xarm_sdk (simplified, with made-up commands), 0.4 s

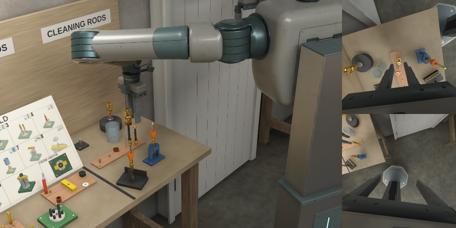R 362 -28 456, 0 0 -100, 0 -100 0, 128. L 520 406 137, 0 0 -100, -95 -30 0, 36. Base. Camera -1003 885 1032, 81 -34 -48, -40 -92 -2
right.set_servo_cartesian([361.8, -27.7, 456.3, 179.9, 0.1, 0.0])
right.set_gripper_position(850)
left.set_servo_cartesian([520.2, 406.0, 136.6, 179.9, -0.2, -72.7])
left.set_gripper_position(238)
base.move(0.0, 0.0, 0.0)

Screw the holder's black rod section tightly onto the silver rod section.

right.set_servo_cartesian([361.6, -27.7, 456.4, 179.9, 0.1, 0.0])
left.set_servo_cartesian([520.4, 406.4, 97.7, 180.0, -0.2, -72.7])
left.set_gripper_position(172)
base.move(0.0, -0.1, 0.0)
